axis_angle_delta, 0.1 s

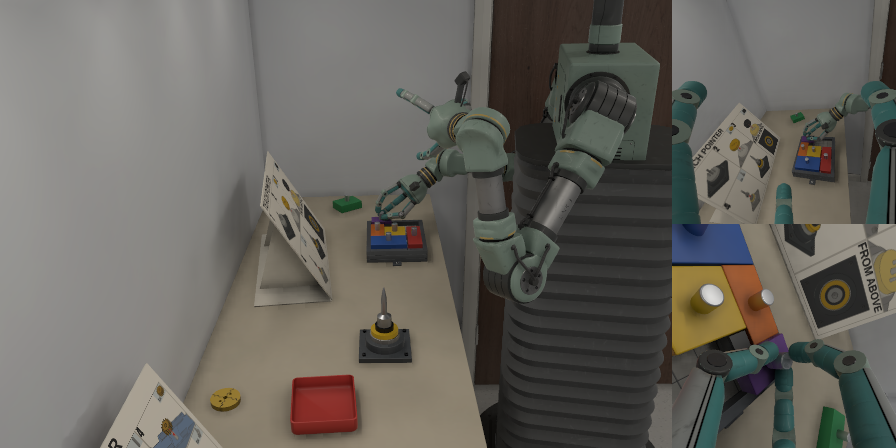R 553 -163 74, 74 40 -55, 65 -63 42, 14, tips 0 -15 146, 12 7 145, -14 8 146. L 382 206 457, 49 -87 -10, -82 -50 27, 142, tips 0 82 147, 71 -41 147, -71 -41 147. Base. Camera 249 1517 799, 23 -88 -40, -97 -24 -5

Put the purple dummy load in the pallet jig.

right position: 0.1 0.0 -0.5; gripper: 0.0; thumb: 0.0 0.7 -0.3; index: 0.0 -0.1 0.0; middle: 0.7 -0.8 -0.5
left position: 0.0 0.0 0.0
base: 0.0 0.0 0.0
